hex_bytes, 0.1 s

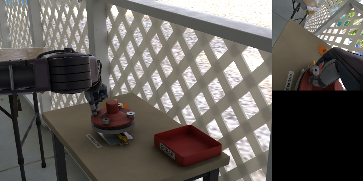R -145 528 1192, 12 99 0, 0 0 100, 20, tips 12 17 105, 13 62 105, 5 36 62, -8 34 55, -18 33 50. Base. Camera 613, -1 36 93, 100 3 0

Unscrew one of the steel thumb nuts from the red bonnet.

7F1800781800800800C13800800800800800800800800800800800800800800800800800800
